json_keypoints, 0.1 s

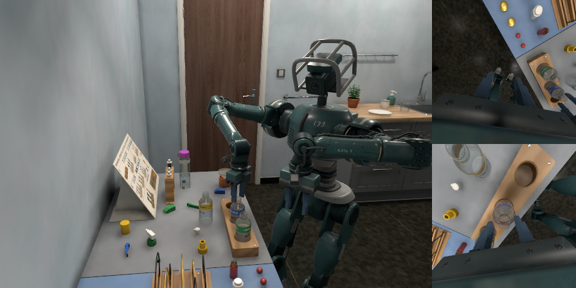R 438 -57 147, 0 0 -100, -97 -25 0, 44. L 460 241 247, 0 -1 -100, 25 -97 1, 44. Base. Camera 1177 764 753, -57 -75 -33, -80 61 1
{"right": {"points": [437.6, -56.4, 267.2, 468.9, -48.7, 147.2, 406.9, -64.8, 147.1]}, "left": {"points": [460.1, 241.3, 367.1, 468.2, 209.5, 247.3, 452.4, 271.9, 247.0]}, "base": [0.0, 0.0, 0.000]}

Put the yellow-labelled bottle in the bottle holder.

{"right": {"points": [444.9, -67.0, 299.3, 476.1, -59.0, 179.3, 414.2, -75.4, 179.2]}, "left": {"points": [459.9, 241.3, 367.2, 468.0, 209.5, 247.4, 452.2, 271.9, 247.0]}}
